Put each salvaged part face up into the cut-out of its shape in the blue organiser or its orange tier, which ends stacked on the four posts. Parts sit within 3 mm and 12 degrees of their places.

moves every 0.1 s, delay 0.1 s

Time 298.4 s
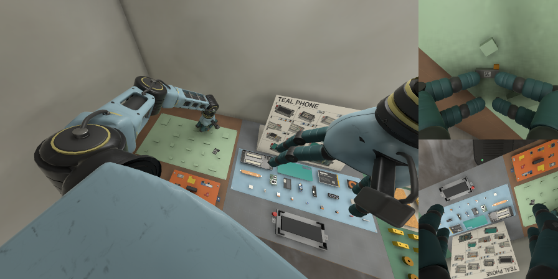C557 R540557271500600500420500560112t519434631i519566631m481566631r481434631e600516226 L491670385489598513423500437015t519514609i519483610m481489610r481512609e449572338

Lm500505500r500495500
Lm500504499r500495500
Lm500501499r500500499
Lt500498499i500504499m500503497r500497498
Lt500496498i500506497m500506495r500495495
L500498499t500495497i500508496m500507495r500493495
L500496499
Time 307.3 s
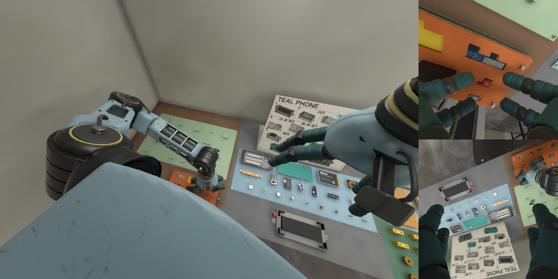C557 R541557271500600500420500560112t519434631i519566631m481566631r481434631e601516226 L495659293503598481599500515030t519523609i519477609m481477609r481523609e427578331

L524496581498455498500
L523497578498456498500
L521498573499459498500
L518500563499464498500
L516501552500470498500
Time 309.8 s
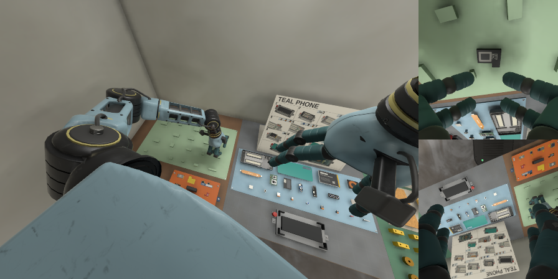C557 R540557271500600500420500560112t519434631i519566631m481566631r481434631e600516226 L509662339520597489549500587030t519523609i519477609m481477609r481523609e429576332

L501521498502500504500
L501516498502500502500
L501512498t500495500i500505500m500505500r500495500
L501507499
L500504499t500495500i500505500
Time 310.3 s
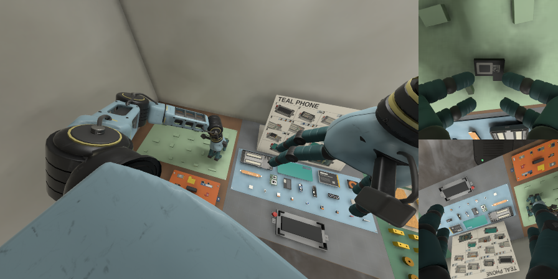C557 R540557271500600500420500560112t519434631i519566631m481566631r481434631e600516226 L510669339516598491549500587026t519521609i519479609m481479609r481521609e434580332

L500502499t500495500i500505500m500505500r500495500
Lt500499500i500501500m500505500r500495500
Lt500500499i500500499m500505500r500495500
Lm500505500r500495500
Lm500505500r500495500
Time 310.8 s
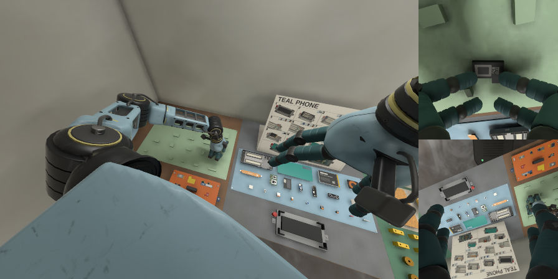C557 R540557271500600500420500560112t519434631i519566631m481566631r481434631e600516226 L510670339515598492549500587022t519519609i519480609m481486609r481514609e434580332

Lm500505500r500495500
Lm500505500r500495500
Lm500505500r500495500
Lm500505500r500495500
Li500501500m500500499r500500499
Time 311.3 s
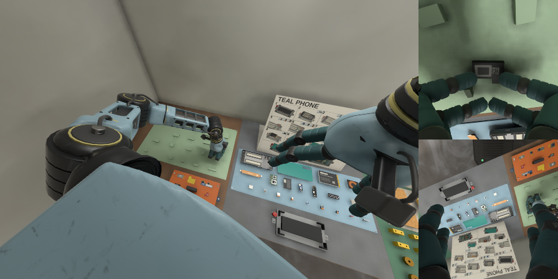C557 R540557271500600500420500560112t519434631i519566631m481566631r481434631e600516226 L510670339516598492549500587022t519519609i519480609m481493609r481508609e434581332

Lt500497499i500504499m500502498r500498498
L500499499t500496498i500507497m500504496r500496496
L500498499t500495497i500508496m500506495r500494495
L500495499t500494497
L500491499
L500487499m500505497r500495497e499492504
L500489499i500509495
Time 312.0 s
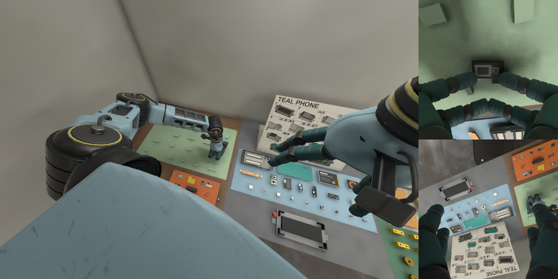C557 R540557271500600500420500560112t519434631i519566631m481566631r481434631e600516226 L510669339516598492549500587022t519518609i519480609m481494607r481506607e434580332

hold
hold
hold
hold
L498496498500505501500
L497494496500512501500
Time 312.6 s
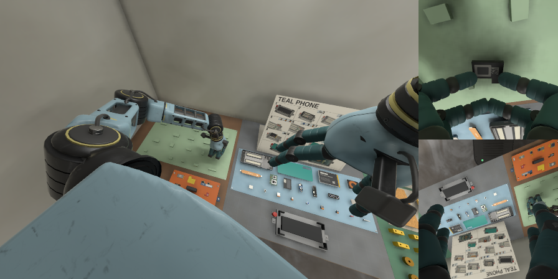C557 R540557271500600500420500560112t519434631i519566631m481566631r481434631e600516226 L510667339516598491549500587022t519518609i519480609m481494607r481506607e433578333

L494493493500523500500
L491494491500534500500
L489495488500545500500
L486495486500553500500
L485495485500558500500
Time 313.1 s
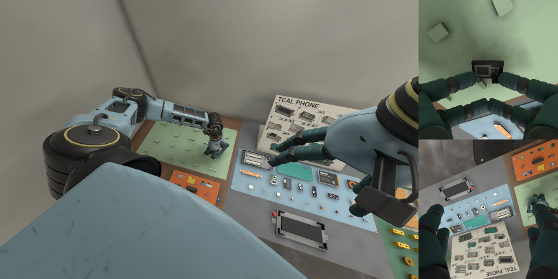C557 R540557271500600500420500560112t519434631i519566631m481566631r481434631e600516226 L507665336511598487578500563022t519518609i519480609m481494607r481506607e433577333

L485495484500560500500
L485495484500561500500
L485495483500562501500
L485495484500562501500
L485495483500562501500
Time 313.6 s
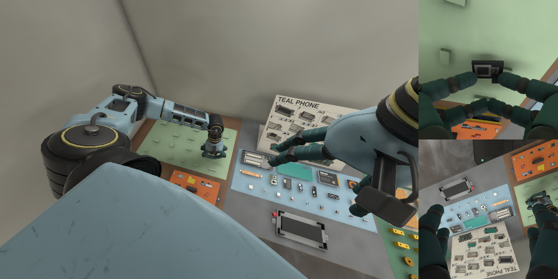C557 R540557271500600500420500560112t519434631i519566631m481566631r481434631e600516226 L501663330498599483599500488022t519518609i519480609m481494607r481506607e433575334

L485496483500562501500e505493504
L485496483500562501500
L484496483500562501500
L484497483500562501500
L484497483500561501500
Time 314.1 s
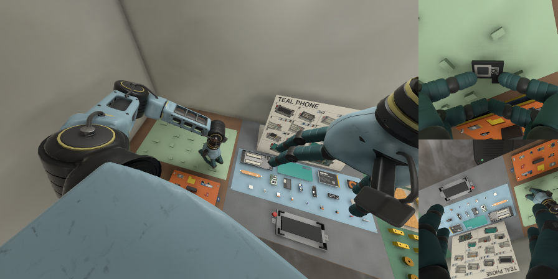C557 R540557271500600500420500560112t519434631i519566631m481566631r481434631e600516226 L495662324486599491558501419022t519518609i519480609m481494607r481506607e435573335

L484497483500561500500
L484498483500561500500
L484498482500562500500
L484499482500562501500
L483499482500562501500e495492501
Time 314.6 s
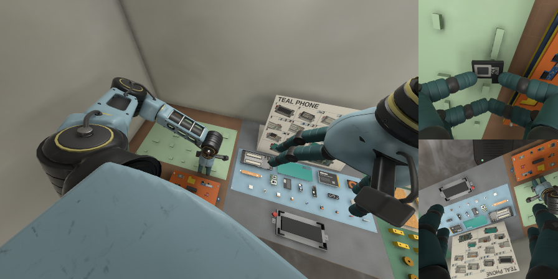C557 R540557271500600500420500560112t519434631i519566631m481566631r481434631e600516226 L489661319484599505480501402022t519518609i519480609m481494607r481506607e433571336

L483499483500561501500
L483499483500561501500
L483499483500561501500
L483500483500561501500
L484500483500559500500e479494494
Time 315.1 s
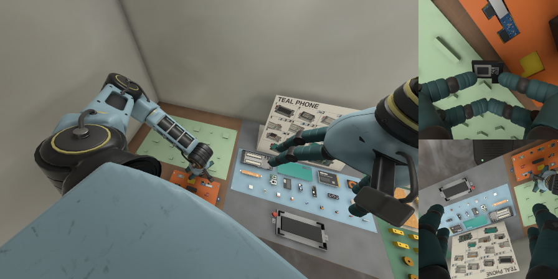C557 R540557271500600500420500560112t519434631i519566631m481566631r481434631e600516226 L482661313492598516415501448022t519518609i519480609m481494607r481506607e430568336

L484500484500557500500e478495492
L486500485500550500500t500496498i500510494
L488500488500542500500
L491501491500531500500
L494503494500522500500
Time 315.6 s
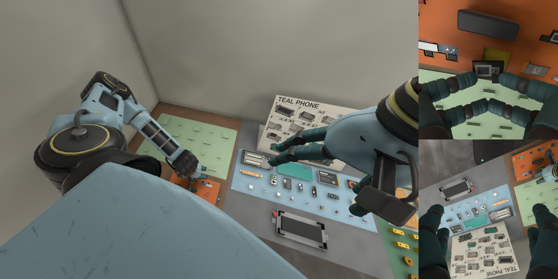C557 R541557271500600500420500560112t519434631i519566631m481566631r481434631e601516226 L477661308504598517401501515022t519519609i519481609m481494607r481506607e422565333

L497503496
hold
hold
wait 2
L500504499500501501500
L501507499501501501500
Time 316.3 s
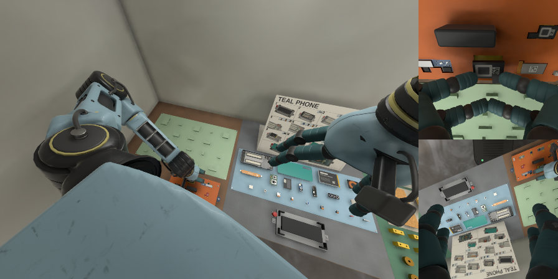C557 R541557271500600500420500560112t519434631i519566631m481566631r481434631e600516226 L476662307506598517404501529022t519519609i519481609m481494607r481506607e420565333

L501509499
L501508499
L500506499
L500505499
hold
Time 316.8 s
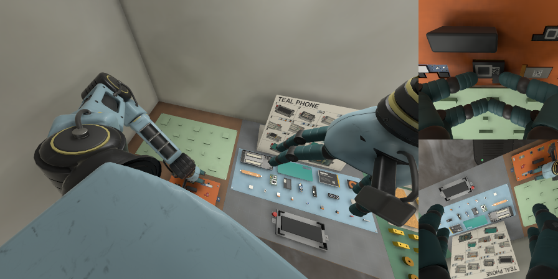C557 R541557271500600500420500560112t519434631i519566631m481566631r481434631e600516226 L476665307505598517404500530022t519519609i519481609m481494607r481506607e423566333

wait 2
Lt500496498i500507496m500503498r500497498
L500499499t500499499i500502498m500501499r500499499
Lt500501500i500499500m500499500r500501500
Lt500504500i500496500m500497500r500503500
Lt500506501i500494501m500495500r500505500
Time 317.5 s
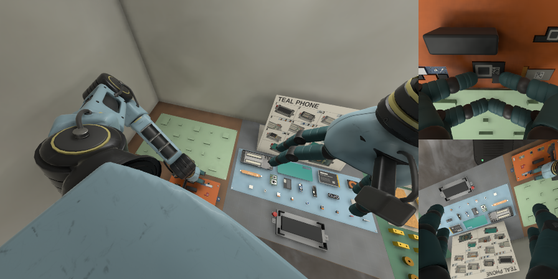C557 R541557271500600500420500560112t519434631i519566631m481566631r481434631e600516226 L476665307505598517405500530022t519519609i519481609m481494608r481507608e423567333

Lm500486500r500514500
Lt500505500i500499500m500486501r500514501
hold
Lt500503500
L500496499
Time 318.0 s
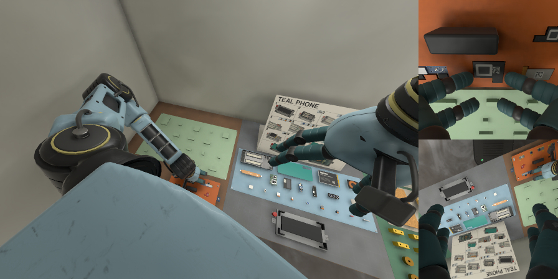C557 R541557271500600500420500560112t519434631i519566631m481566631r481434631e600516226 L476665307505598517405500530033t519525610i519476609m481480609r481520609e423567333

L500491499
L501484499499501500500t500501500
L503478500497500501500t500503503i500495503m500495503r500505503
L506469501493500502500t500514514i500482517m500481517r500519517
L510463503490500503500t500519520i500480521m500479521r500521521
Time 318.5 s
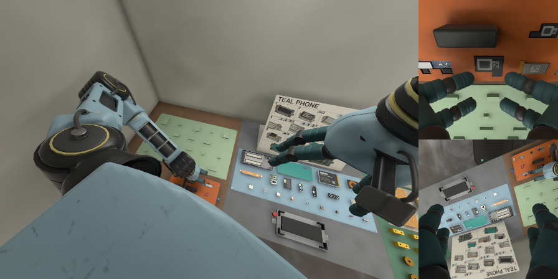C557 R541557271500600500420500560112t519434631i519566631m481566631r481434631e600516226 L476662307505599516405500530033t519526610i519477610m481477609r481523609e421565333

L512461503489500504500t500515516
L512463503489500504500t500507508i500489509m500488509r500511509
L510470502491500503500t500504504m500494504r500506504
L507478501493500502500t500503502
L504487499t500502501
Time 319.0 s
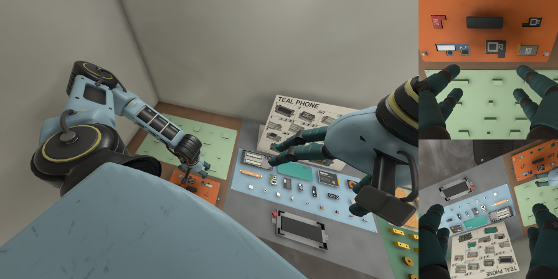C557 R541557271500600500420500560112t519434631i519566631m481566631r481434631e600516226 L480648308501600504405500530074t519545630i519455631m481454630r481545630e418558333

hold
hold
hold
hold
hold
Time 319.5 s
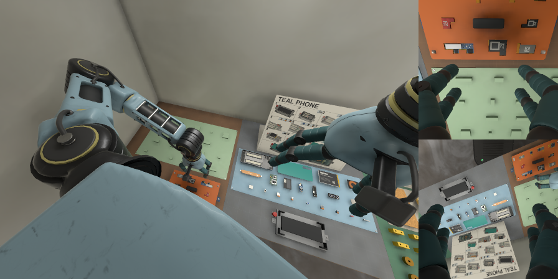C557 R541557271500600500420500560112t519434631i519566631m481566631r481434631e600516226 L481645308500600500405500530077t519547631i519454631m481453631r481547631e417556333

hold
hold
hold
hold
hold
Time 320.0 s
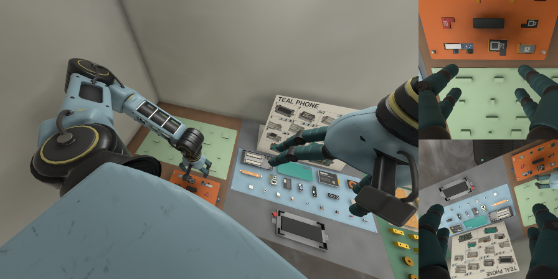C557 R541557271500600500420500560112t519434631i519566631m481566631r481434631e600516226 L481645308500600500405500530077t519547631i519454631m481453631r481547631e417556333

done
